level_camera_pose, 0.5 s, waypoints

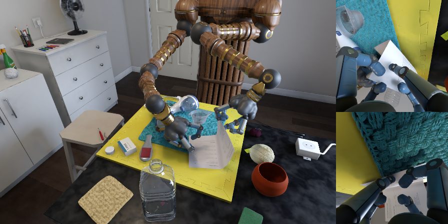R 95 684 697, 57 82 -9, 80 -52 29, 14, tips 0 1 178, 34 0 132, 0 34 132, -34 0 132. L 240 594 729, -57 82 -6, 82 57 10, 15, tips 0 0 178, 34 0 132, 0 -34 132, -34 0 132. Camera 1468, -1 57 82, 100 3 0
R524671424557582491580448529014t500500500i500500500m500500500r500500500 L560649432443582494582557510015t500500500i500500500m500500500r500500500

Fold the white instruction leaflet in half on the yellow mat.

R524671424557582491580448529020t500494504 L546653423443582495582557507015t500501500i500500501
